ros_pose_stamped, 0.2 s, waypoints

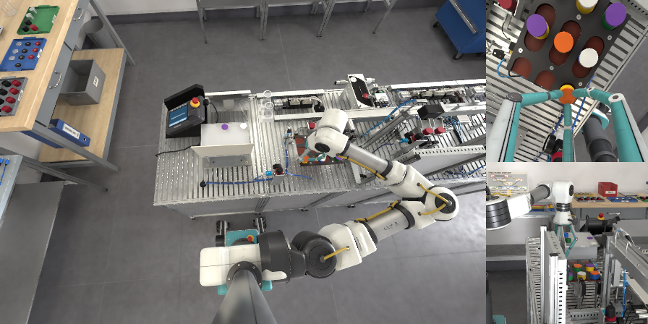R 429 -333 134, 0 0 -100, -100 1 0, 21, tips 0 -15 198, 15 9 199, -15 10 199. Camera 105 -15 978, 36 -2 -93, -8 -100 -1
pose: {position: {x: 0.4288, y: -0.3327, z: 0.1341}, orientation: {x: 0.704, y: -0.710, z: -0.001, w: 0.000}}
gripper: {position: 0.0215}
thumb: {thumb_x: 0.0000, thumb_y: -0.0154, thumb_z: 0.1979}
index: {index_x: 0.0153, index_y: 0.0095, index_z: 0.1992}
middle: {middle_x: -0.0148, middle_y: 0.0102, middle_z: 0.1989}

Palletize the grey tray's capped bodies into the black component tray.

pose: {position: {x: 0.4288, y: -0.3348, z: 0.1239}, orientation: {x: 0.703, y: -0.711, z: 0.002, w: 0.000}}
gripper: {position: 0.0230}
thumb: {thumb_x: 0.0000, thumb_y: 0.0105, thumb_z: 0.1880}
index: {index_x: -0.0188, index_y: -0.0106, index_z: 0.1822}
middle: {middle_x: 0.0181, middle_y: -0.0099, middle_z: 0.1829}
